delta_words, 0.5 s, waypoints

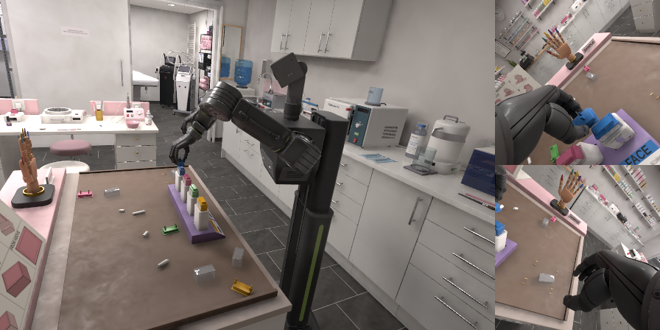R -234 385 1364, 0 100 0, -98 0 -19, 35, tips 12 15 104, 18 63 105, 3 63 105, -10 64 102, -23 65 92. L -236 430 1114, -1 100 -1, 92 1 39, 18, tips 13 -23 104, 18 -54 105, 3 -54 106, -10 -53 102, -23 -50 92. Base. Camera 1452, 4 35 93, 99 -10 0

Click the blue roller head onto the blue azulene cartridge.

R right 0 close 1t500499500i500500500r500500500l500500500 L right 3 down 10 away 28 cw 1 close 14t500484495i500510497m501504498r500503499l500499500 B500500500
